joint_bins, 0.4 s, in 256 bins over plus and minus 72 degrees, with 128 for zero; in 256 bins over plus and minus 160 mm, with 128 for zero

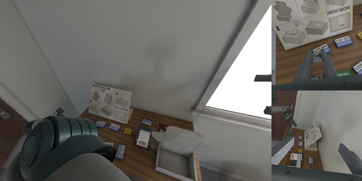R joints 64 29 -24 102 -62 85 -40, 542 -60 600, -18 93 -33, 95 25 19, 128. L joints -50 7 74 128 -105 67 -31, 146 623 181, 69 19 -70, 27 -96 0, 23. Torso joints 894. Base. Camera 114 61 782, 56 55 -62, 70 -71 0

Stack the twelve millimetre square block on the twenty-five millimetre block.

128 128 128 128 128 128 128 255 127 120 134 122 129 125 125 0 128 128 128 128
